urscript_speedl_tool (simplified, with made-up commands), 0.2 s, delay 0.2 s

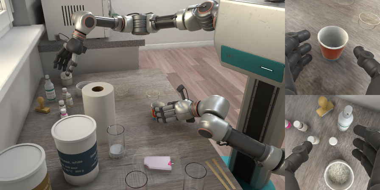R -349 426 998, -43 83 -35, -62 1 79, 69, tips 0 -44 145, 23 42 147, 0 42 147, -23 42 147. L 86 525 828, -68 39 62, 68 0 74, 71, tips 0 46 145, 23 -44 146, 0 -44 146, -23 -44 146. Base. Camera 583, 0 49 87, 100 0 0

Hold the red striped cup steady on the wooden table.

right: speedl(in_tool([0.030, 0.041, 0.007, -0.03, 0.01, 0.06]), a=5)
right: rq_move(114)
right: set_thumb([0.000, 0.000, 0.000])
right: set_index([0.000, 0.000, 0.000])
right: set_middle([0.000, 0.000, 0.000])
right: set_ring([0.000, 0.000, 0.000])
left: speedl(in_tool([-0.009, -0.001, 0.035, 0.00, 0.00, 0.00]), a=5)
left: rq_move(110)
left: set_thumb([0.000, 0.000, 0.000])
left: set_index([0.000, 0.000, 0.000])
left: set_middle([0.000, 0.000, 0.000])
left: set_ring([0.000, 0.000, 0.000])
set_base([0.000, 0.000, 0.00])
